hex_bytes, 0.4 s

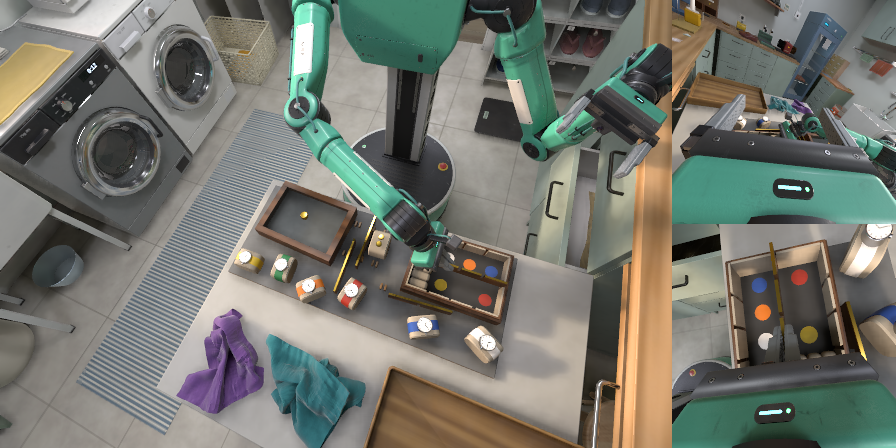R 193 811 268, 56 79 -23, -38 0 -92, 4. L 387 488 359, -69 7 -72, -71 -27 65, 110. Camera 884, -10 89 44, 99 12 0

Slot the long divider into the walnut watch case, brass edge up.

7B17F885F800800800FF4800800800800800800000
